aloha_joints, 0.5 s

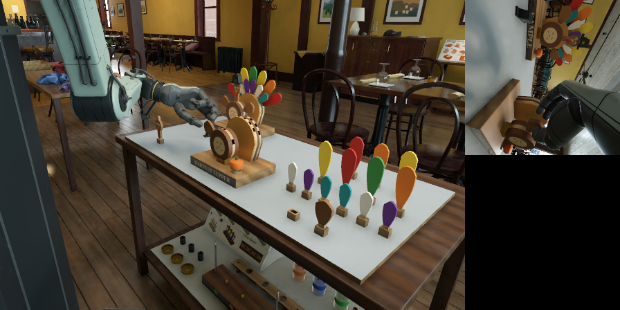R joints -95 15 78 -74 -104 20, 266 412 146, 62 -67 -41, 76 65 8, 28, tips 19 32 148, 31 79 150, 8 79 150, -13 50 75. Torso joints 659. Base. Camera 370 -538 420, -2 93 -38, 100 2 1
[-1.665, 0.255, 1.358, -1.296, -1.820, 0.357, 0.24, 0.019, 0.032, 0.148, 0.031, 0.079, 0.150, 0.008, 0.079, 0.150, -0.013, 0.050, 0.075, 0.659, 0.000, 0.000, 0.000]

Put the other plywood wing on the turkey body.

[-1.638, 0.199, 1.636, -1.245, -1.836, 0.217, 0.23, 0.019, 0.033, 0.148, 0.031, 0.079, 0.149, 0.008, 0.079, 0.150, -0.013, 0.048, 0.080, 0.659, 0.000, 0.000, 0.000]
